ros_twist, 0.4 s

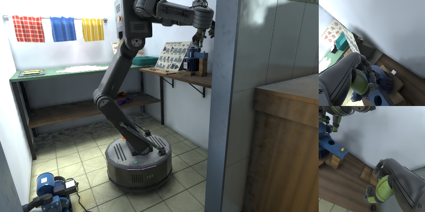R 473 -185 1036, 0 0 -100, 99 13 0, 23, tips 17 21 106, 17 73 107, 6 44 74, -10 40 66, -21 39 60. L 581 82 967, 0 0 -100, -18 -98 0, 5, tips 17 -33 107, 18 -62 108, 7 -44 74, -10 -40 66, -21 -39 59. Base. Camera -329 -1296 1027, 35 88 -32, 93 -38 -3

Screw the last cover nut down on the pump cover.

right_twist: {linear: {x: 0.000, y: 0.000, z: 0.000}, angular: {x: 0.00, y: 0.00, z: 0.00}}
right_gripper: {position: 0.024}
right_thumb: {thumb_x: 0.000, thumb_y: 0.000, thumb_z: 0.000}
right_index: {index_x: 0.000, index_y: 0.000, index_z: 0.000}
right_middle: {middle_x: 0.000, middle_y: 0.000, middle_z: 0.000}
right_ring: {ring_x: 0.000, ring_y: 0.000, ring_z: 0.000}
right_little: {little_x: 0.000, little_y: 0.000, little_z: 0.000}
left_twist: {linear: {x: 0.000, y: 0.002, z: 0.001}, angular: {x: 0.01, y: -0.01, z: -0.20}}
left_gripper: {position: 0.000}
left_thumb: {thumb_x: 0.003, thumb_y: -0.009, thumb_z: -0.008}
left_index: {index_x: 0.004, index_y: 0.016, index_z: -0.009}
left_middle: {middle_x: 0.000, middle_y: -0.001, middle_z: -0.007}
left_ring: {ring_x: 0.000, ring_y: 0.000, ring_z: -0.006}
left_little: {little_x: 0.002, little_y: 0.000, little_z: -0.005}
cmd_vel: {linear: {x: 0.000, y: 0.000}, angular: {z: 0.000}}
